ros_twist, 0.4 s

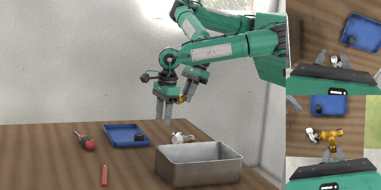R 617 96 133, 35 2 -94, 8 -100 1, 20. L 785 247 106, 5 0 -100, -1 -100 0, 50. Camera 1487 1618 558, -40 -88 -24, -91 40 6

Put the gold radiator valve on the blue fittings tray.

right_twist: {linear: {x: 0.249, y: -0.037, z: -0.033}, angular: {x: 0.00, y: 0.02, z: -0.22}}
right_gripper: {position: 0.000}
left_twist: {linear: {x: -0.108, y: 0.186, z: 0.069}, angular: {x: 0.00, y: 0.00, z: 0.00}}
left_gripper: {position: 0.050}
